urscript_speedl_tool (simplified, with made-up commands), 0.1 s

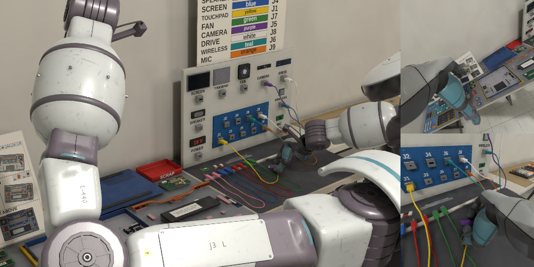R 284 886 1860, -50 87 6, 16 2 99, 13, tips 24 34 133, 26 81 135, 9 54 90. L -241 405 1097, 0 100 0, 63 0 -78, 119, tips 21 14 152, 30 -130 154, 6 -130 154. Base. Camera 887, 1 38 93, 100 -1 0

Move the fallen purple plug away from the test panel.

right: speedl(in_tool([0.000, 0.000, 0.000, 0.00, 0.00, 0.00]), a=5)
right: rq_move(225)
right: set_thumb([0.000, 0.000, 0.000])
right: set_index([0.000, 0.000, 0.000])
right: set_middle([0.000, 0.000, 0.000])
left: speedl(in_tool([0.000, 0.000, 0.000, 0.00, 0.00, 0.00]), a=5)
left: rq_move(0)
left: set_thumb([0.000, 0.000, 0.000])
left: set_index([0.000, 0.000, 0.000])
left: set_middle([0.000, 0.000, 0.000])
set_base([0.000, 0.000, 0.00])
